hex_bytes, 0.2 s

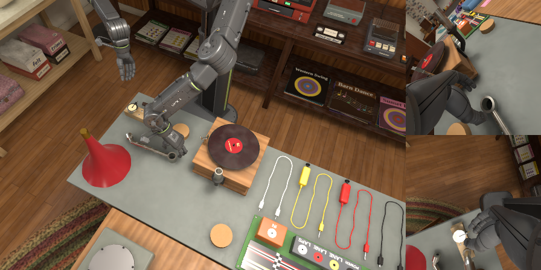R -315 817 778, 1 67 -74, -1 74 67, 19, tips 12 23 105, 18 55 106, 3 55 105, -10 55 102, -23 57 92. L -93 908 476, -16 98 6, -91 -17 37, 54, tips 13 -6 104, 20 -72 105, 5 -73 105, -8 -33 56, -18 -33 50. Base. Camera 989, 3 85 52, 100 -3 0

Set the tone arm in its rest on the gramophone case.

800800800800800800C3A8008008008008008008008008008008008008008008007FF7F780180A7F67FC55C800800800800800800800800800800800800800800800800800800
